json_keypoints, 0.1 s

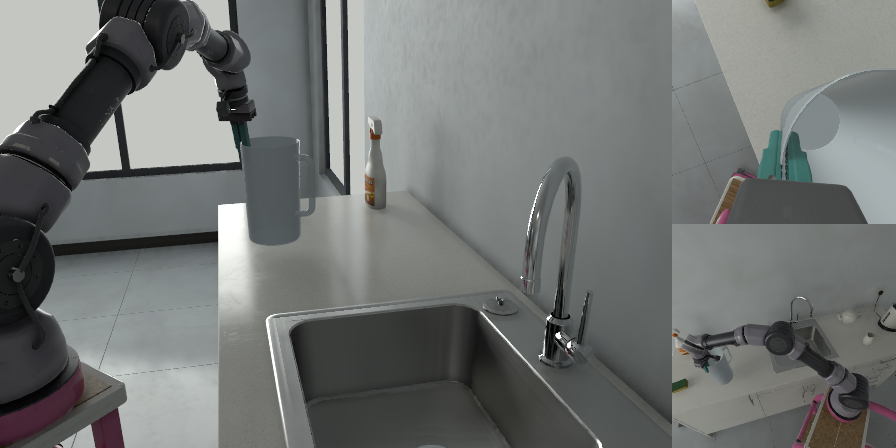R 958 161 237, 20 5 -98, 33 -94 2, 3. Camera -58 -802 539, 78 54 -33, 56 -83 -2
{"arm": {"points": [933.8, 154.7, 354.3, 954.2, 171.7, 236.7, 961.9, 150.0, 237.2]}}

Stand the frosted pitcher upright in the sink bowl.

{"arm": {"points": [933.3, 156.1, 357.2, 954.6, 170.8, 239.5, 961.3, 151.9, 240.1]}}
